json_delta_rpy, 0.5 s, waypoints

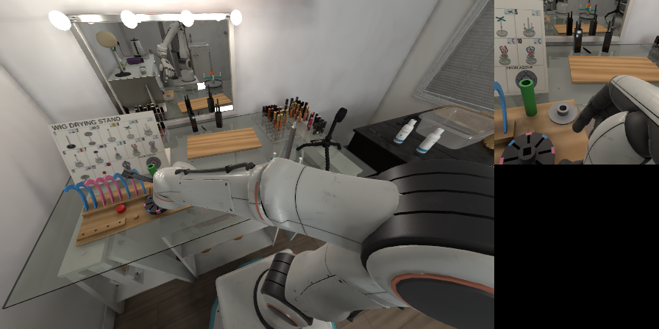R 492 267 115, 24 42 -87, 88 -48 1, 29, tips 21 31 177, 22 102 178, 9 62 105, -14 57 94, -30 56 85. Base. Camera 17 129 632, 68 -25 -69, -34 -94 0

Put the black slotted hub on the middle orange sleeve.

{"arm": {"position": {"x": 24.3, "y": 66.4, "z": -42.5}, "rotation": {"roll": 1.5, "pitch": -0.2, "yaw": -0.4}, "grip": 0.22, "thumb": {"thumb_x": 0.0, "thumb_y": -0.1, "thumb_z": 0.0}, "index": {"index_x": -0.1, "index_y": -0.5, "index_z": -0.1}, "middle": {"middle_x": -0.2, "middle_y": 0.4, "middle_z": -0.5}, "ring": {"ring_x": 0.0, "ring_y": 0.1, "ring_z": -0.8}, "little": {"little_x": -0.5, "little_y": 0.0, "little_z": -0.7}}, "base": {"forward": 0.0, "left": 0.1, "turn_left": 0.0}}
